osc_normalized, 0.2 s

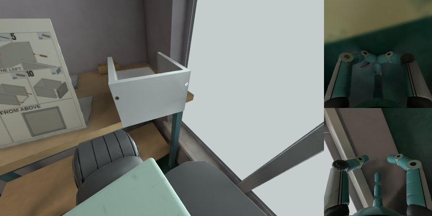R 250 -347 338, 53 -50 -69, -14 75 -65, 50, tips 0 -33 147, 28 16 147, -29 17 146. L 92 379 -1, -1 7 -100, -20 98 7, 2, tips 0 7 132, 9 -5 131, -8 -4 131. Base. Head 55 40. Camera 71 69 1065, 44 63 -64, 82 -58 0

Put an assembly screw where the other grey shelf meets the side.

[0.000, 0.000, 0.000, 0.000, 0.000, 0.000, 0.30, 0.000, 0.000, 0.000, 0.000, 0.000, 0.000, 0.000, 0.000, 0.000, 0.001, 0.002, 0.014, 0.000, 0.000, 0.000, 1.00, 0.000, 0.000, 0.000, 0.000, 0.000, 0.000, 0.000, 0.000, 0.000, 0.000, 0.000, 0.000, 0.000, 0.000]
